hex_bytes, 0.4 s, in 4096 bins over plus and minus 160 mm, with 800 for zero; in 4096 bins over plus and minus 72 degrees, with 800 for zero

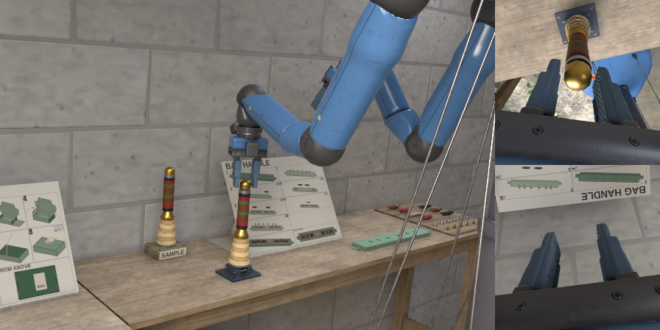R 233 161 1761, -42 81 41, -70 0 -71, 43. L 22 362 1540, 0 100 -1, 97 0 25, 38. Base. Camera 622, 2 20 98, 100 -8 0

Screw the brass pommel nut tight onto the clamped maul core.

8008008008008008008AF800800800800800800C02800800800
